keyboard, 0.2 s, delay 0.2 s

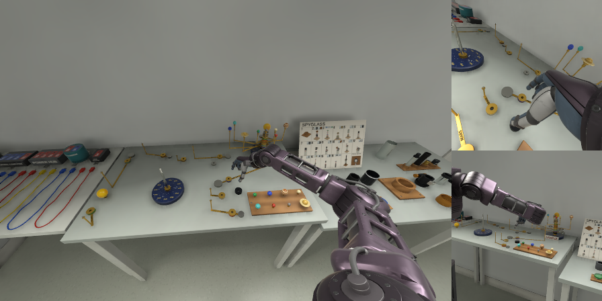R 47 507 465, -35 93 -14, -38 0 93, 43, tips 13 1 104, 13 77 106, 5 37 62, -8 34 55, -18 33 49. Base. Camera 635, 0 63 78, 100 0 0

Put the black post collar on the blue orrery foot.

> d3 f28 x1
